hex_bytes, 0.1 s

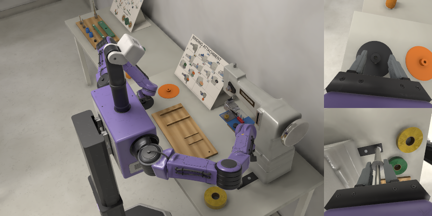R 284 1445 1083, 0 100 0, -88 0 -47, 31. L -216 1556 1703, -28 76 59, 90 0 44, 58. Base. Camera 1627, -4 70 71, 100 6 0

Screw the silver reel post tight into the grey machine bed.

800800800800800800FFF800800800800800800620800800800
